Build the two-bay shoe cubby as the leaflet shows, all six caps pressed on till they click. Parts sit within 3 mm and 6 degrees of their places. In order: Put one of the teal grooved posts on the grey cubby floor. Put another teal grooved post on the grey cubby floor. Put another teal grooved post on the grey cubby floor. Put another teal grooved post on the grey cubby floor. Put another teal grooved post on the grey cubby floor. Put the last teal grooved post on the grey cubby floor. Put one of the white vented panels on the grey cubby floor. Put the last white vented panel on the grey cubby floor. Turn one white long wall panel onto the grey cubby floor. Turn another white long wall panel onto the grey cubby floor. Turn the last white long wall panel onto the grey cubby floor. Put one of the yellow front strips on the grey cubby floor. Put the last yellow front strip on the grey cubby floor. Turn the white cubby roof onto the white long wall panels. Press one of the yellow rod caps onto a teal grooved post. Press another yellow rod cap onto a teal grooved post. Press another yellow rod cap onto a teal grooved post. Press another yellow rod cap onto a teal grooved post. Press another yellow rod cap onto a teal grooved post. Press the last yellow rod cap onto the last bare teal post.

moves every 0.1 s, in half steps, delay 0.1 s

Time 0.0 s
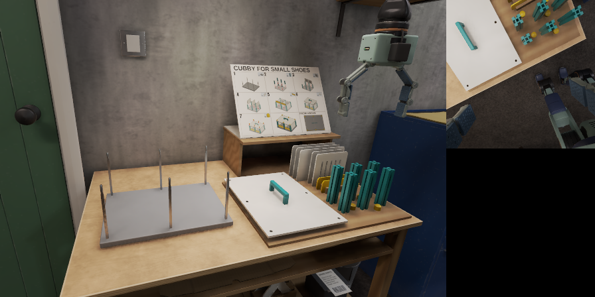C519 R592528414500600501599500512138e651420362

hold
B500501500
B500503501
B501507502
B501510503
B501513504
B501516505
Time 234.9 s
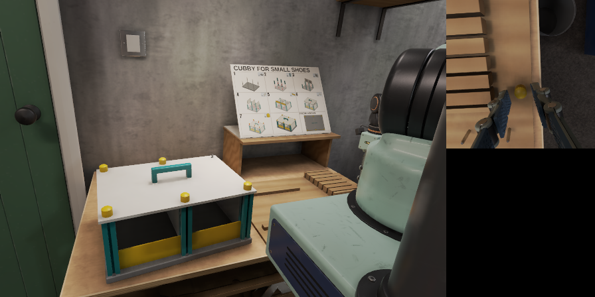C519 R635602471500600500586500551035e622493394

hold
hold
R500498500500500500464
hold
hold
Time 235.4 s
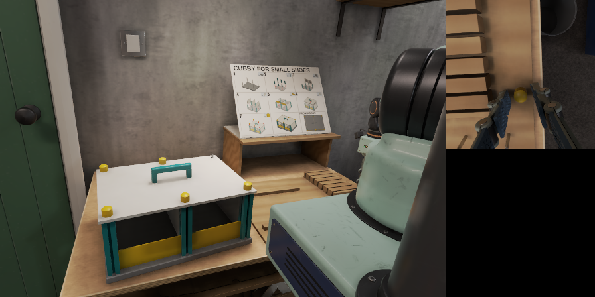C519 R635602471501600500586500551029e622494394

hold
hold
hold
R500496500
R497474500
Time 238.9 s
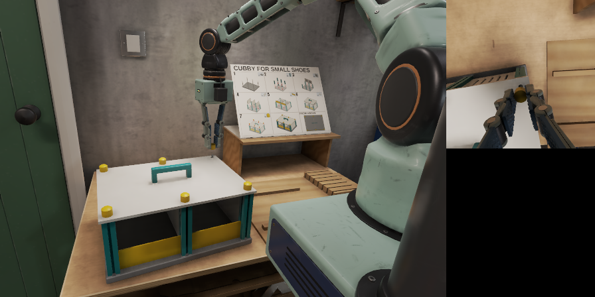C519 R495559448500600501586500550018e559453400

hold
hold
hold
R500510500
R502520499
R502524499
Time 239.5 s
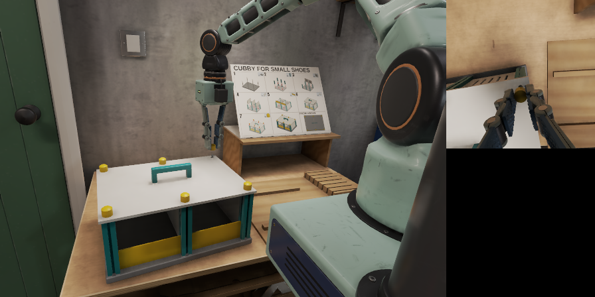C519 R495561447500600500586500550018e559454400

R500522500
R500522500
R500522500
R500520500
R500520500
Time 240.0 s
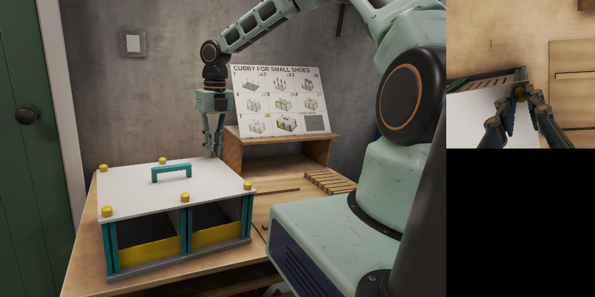C519 R495566447500600501586500550018e558456402

R500520500
R500518500
R500506500499500498500
R500496500
R500494500
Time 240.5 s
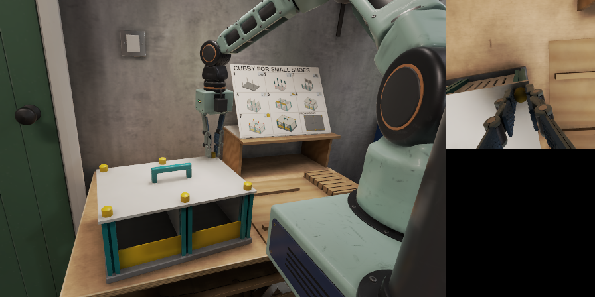C519 R495566447500600501587500550018e558456402

hold
hold
R500492500500500500514
hold
hold
hold
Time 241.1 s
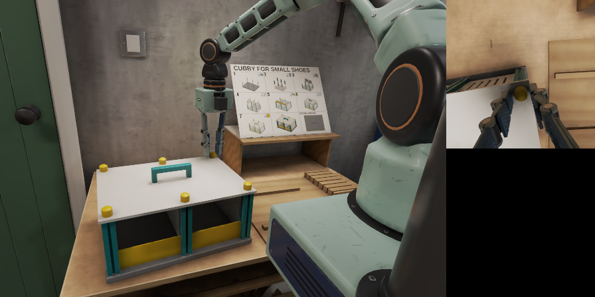C519 R495565447500600501587500550032e558455401

R500488500
R502464499e509488492
R516438497500500500540e523474481
R539420494500500500540
R557416487500500500540
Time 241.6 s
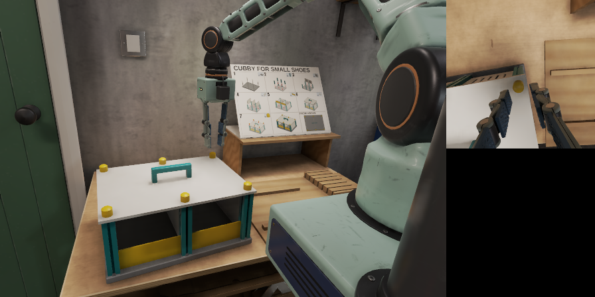C519 R499553447500600501587500550040e563449397

R566422486500500500540
R560438488497500500540
R549454491497500500534
R533472494
hold
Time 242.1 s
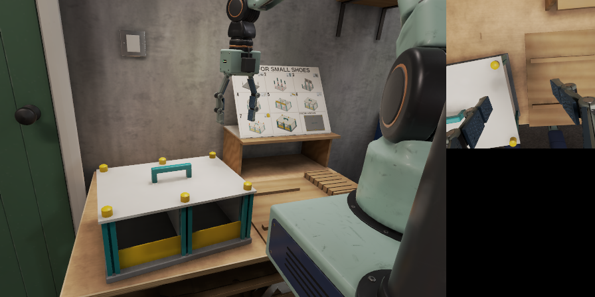C519 R514538444500600501587500550100e572438385

hold
hold
R500500500
hold
hold
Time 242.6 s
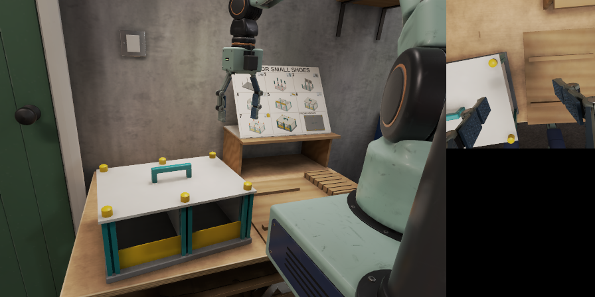C519 R514538444500600500587500550100e572439385

hold
hold
hold
hold
hold
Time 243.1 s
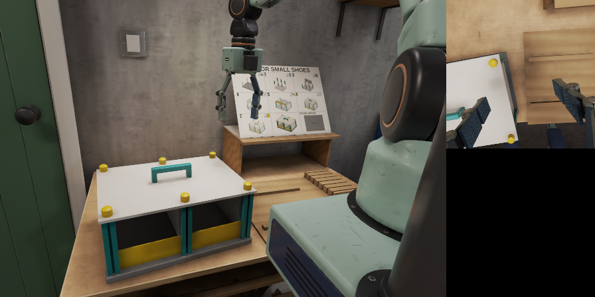C519 R514538444500600500587500550100e572439385

done
